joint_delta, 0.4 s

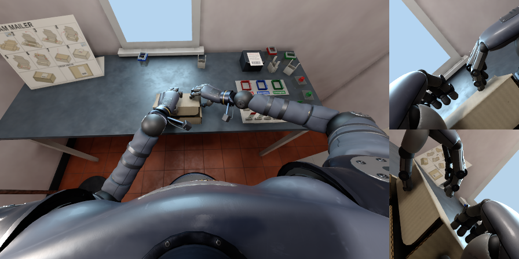R joints 43 50 -74 104 73 -8 -17, 512 -69 855, 30 44 -85, 47 70 53, 41, tips 17 25 123, 20 82 125, 4 79 125, -13 74 122, -28 76 109. L joints 5 14 -37 123 -11 -59 26, 483 25 891, 43 -15 -89, -84 29 -46, 57, tips 14 -11 124, 21 -83 125, 4 -83 125, -13 -83 122, -27 -85 109. Torso joints 707. Base. Camera 107 -7 1397, 43 -5 -90, -12 -99 0

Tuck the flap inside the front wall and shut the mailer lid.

R507494480487515504484510t499488502i500496500m500501500r500500500l500500500 L537501498466569439476479t504490500i500500500m500501500r500500500l500500500 B500500500
